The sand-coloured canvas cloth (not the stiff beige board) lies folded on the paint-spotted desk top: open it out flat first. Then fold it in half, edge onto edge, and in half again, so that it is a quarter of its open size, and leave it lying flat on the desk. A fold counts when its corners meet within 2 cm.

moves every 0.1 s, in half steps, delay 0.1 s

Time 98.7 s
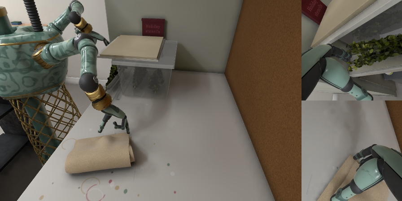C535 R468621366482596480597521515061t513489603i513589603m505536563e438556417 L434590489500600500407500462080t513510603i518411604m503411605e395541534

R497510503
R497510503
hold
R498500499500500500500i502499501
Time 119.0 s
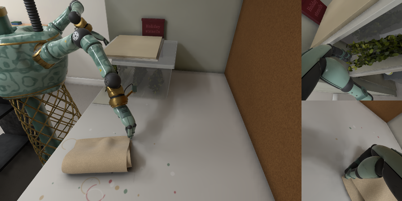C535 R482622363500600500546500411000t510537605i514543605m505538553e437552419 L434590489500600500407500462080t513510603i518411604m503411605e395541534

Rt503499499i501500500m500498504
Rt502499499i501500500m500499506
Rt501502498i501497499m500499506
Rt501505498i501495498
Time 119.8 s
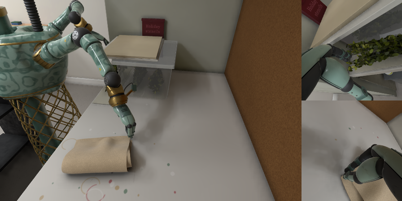C535 R482621363500600500546500411000t512532605i515547607m505536560e436552419 L434590489500600500407500462080t513510603i518411604m503411605e395541534

R487462499i499530498
R485460500
R487466501
R491480501t500498499i499505498
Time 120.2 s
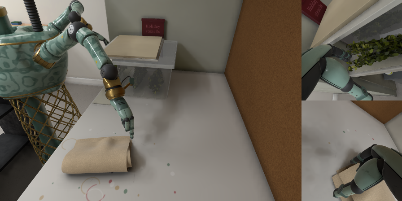C535 R480613362500600500546499411045t513499605i513577607m505536562e434547419 L434590489500600500407500462080t513510603i518411604m503411605e395541534

Ri499503498
Ri499503498
Ri500503498
R497502501t500507500i500503498
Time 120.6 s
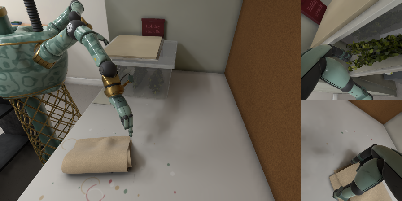C535 R480612362500600500546500411046t513498604i512577607m505536562e433546420 L434590489500600500407500462080t513510603i518411604m503411605e395541534

R500508500t500513500i500497498
R503514499500502500500t500513500
R503518499t500512500i500497498
R503518499t500510500i500494499
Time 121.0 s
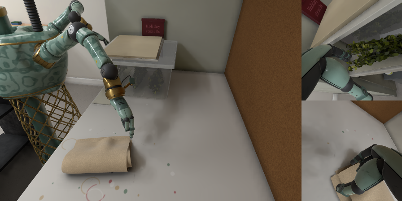C535 R481614362500600500545500411033t513509604i513573606m505536562e434547419 L434590489500600500407500462080t513510603i518411604m503411605e395541534

R503516499t500510500i500489500
R501516498t500508500i500488500
R501514498t500509500i500488500
R500512500t500509500i500488500
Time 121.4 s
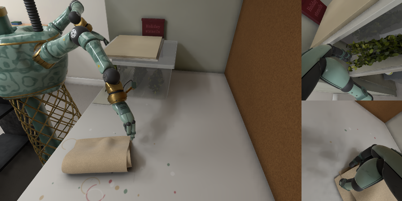C535 R482618361500600500545500411015t513521604i513561605m505536562e436551418 L434590489500600500407500462080t513510603i518411604m503411605e395541534

R499510502t500499500i500496500
R497510501t501505499i501493499m500500499
R497510501t500503500i500495500m500500501
R497510501t500505499i500494499m500501500
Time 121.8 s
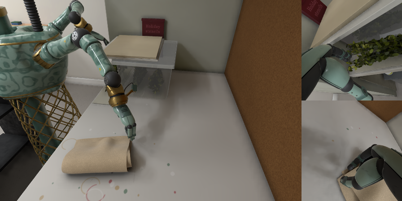C535 R483621361500600500545500411006t513526604i513553605m505536562e437553418 L434590489500600500407500462080t513510603i518411604m503411605e395541534

Rt500499500i499500500m500500501
Rt500501499i500497499
Rt500507498i501492498m500500498
Rt500500501i500501500m500501500
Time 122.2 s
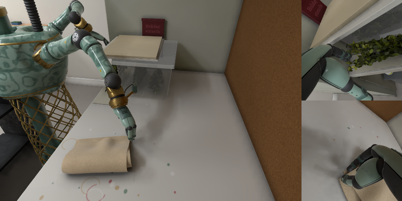C535 R483622361500600500545500411003t513528604i513550605m505536563e437553417 L434590489500600500407500462080t513510603i518411604m503411605e395541534

Rt500503500i500497499m500500499
Rt500496501i499504501m500500501
R497500503t500503499i500496499m500499500
R497502503t500499501i500503501m500500501
R497504501t500505499i500497499m500500499
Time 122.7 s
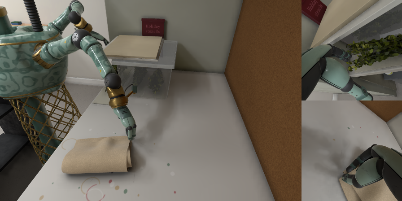C535 R483622361500600500545500411000t513530604i514547604m505536562e437553418 L434590489500600500407500462080t513510603i518411604m503411605e395541534

R496506500t500498501i500503501m500500501
R495508502
R495508502m500500501
R497498503i499502501
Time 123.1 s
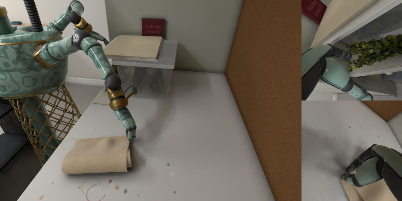C535 R483623361500600499545500411000t513531604i514549605m505536563e437554417 L434590489500600500407500462080t513510603i518411604m503411605e395541534

R497498501t500496501
hold
Rt500499500
Rt500499500
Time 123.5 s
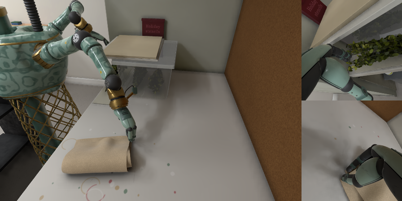C535 R483623361500600500545500411002t513529604i513550606m505537563e437554417 L434590489500600500407500462080t513510603i518411604m503411605e395541534

hold
Rt500500501i500499499
R497500501502502501500t500504500i501494500
R497502501504502500500t500505500
Rt500506500
R496502500502500501500t500505500i501493499
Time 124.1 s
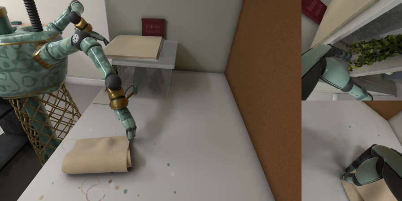C535 R483623361500600501544501410000t513532605i514546606m505537563e437554417 L434590489500600500407500462080t513510603i518411604m503411605e395541534

Rt500506500i501493498
Rt500506499
Rt500507499
Rt501510497i501492497m500500499
Rt501516494i502486494m500500497
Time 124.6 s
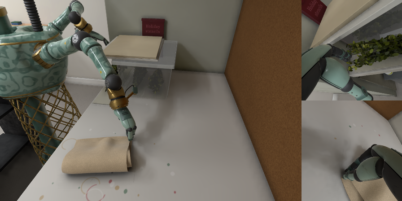C535 R483623361499600502544502410000t512534606i514542605m505537563e437554416 L434590489500600500407500462080t513510603i518411604m503411605e395541534

Rt502521492i503482492
Rm500500497
Ri502482491m500500497
hold
Rt505519493m500500497
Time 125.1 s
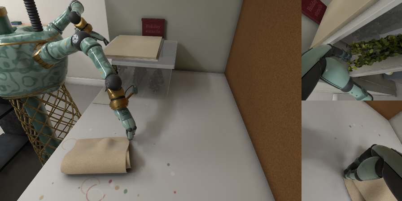C535 R483623361499600502544502410000t508537605i515540604m505537558e437554416 L434590489500600500407500462080t513510603i518411604m503411605e395541534

Rt506519493i503484492
Rm500500497
hold
Rm500500498
Rm500500498
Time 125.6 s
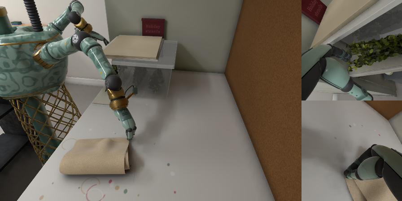C535 R483623361499600502544502410000t507539604i515538604m505538556e437554416 L434590489500600500407500462080t513510603i518411604m503411605e395541534

Rm500500498
Rm500500498
Rm500500498
Rm500500498
hold
hold
hold
Rm500499498
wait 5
R497496501
R497492501
R497492503
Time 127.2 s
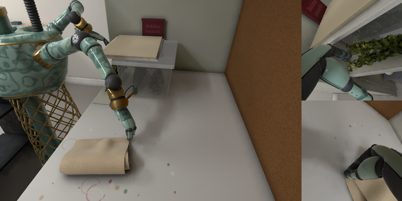C535 R483623361499600502544502410000t507539604i515538604m505538554e437554416 L434590489500600500407500462080t513510603i518411604m503411605e395541534

hold
hold
hold
Rt506498500i499504501m500499502
Ri500504501m500499504
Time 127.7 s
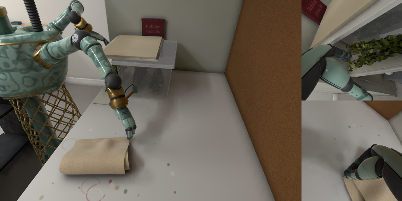C535 R483622361499600502544502410000t507539604i515538604m505538554e437554417 L434590489500600500407500462080t513510603i518411604m503411605e395541534

Rt505498500i500504501m500499506
Rt505503499i501499500
R496492500t504496501i500505502
R496484500t503478502i498523503m500500502
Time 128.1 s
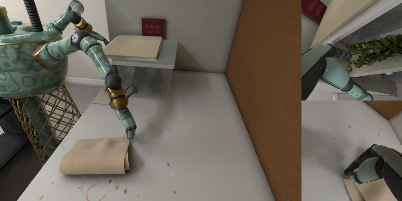C535 R483622361499600502544502410000t508536604i515541605m505537559e437553417 L434590489500600500407500462080t513510603i518411604m503411605e395541534

R493474501t502465501i498535502m500500503
R488464502t502466499i499534499
R485460500
R485460500
